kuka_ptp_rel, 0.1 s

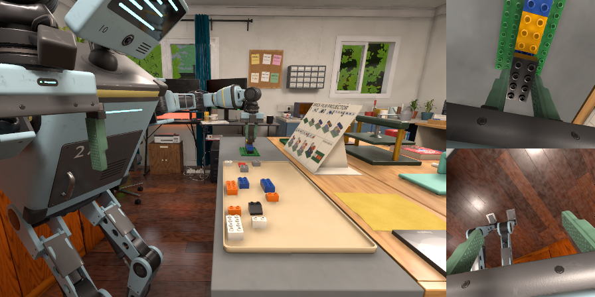R joints 151 65 -96 122 -68 101 -121, 404 -299 1002, -1 0 -100, 0 -100 0, 110. L joints 134 95 -94 98 90 -98 -63, 380 603 895, -1 0 -100, 91 41 -1, 30. Torso joints 333. Base. Camera 689 -438 1097, -39 89 -24, 91 41 1

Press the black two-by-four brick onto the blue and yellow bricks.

L: PTP_REL {A1 -0.05, A2 0.00, A3 0.04, A4 -0.01, A5 0.00, A6 0.01, A7 -0.01}
L: GRIP(0.5)
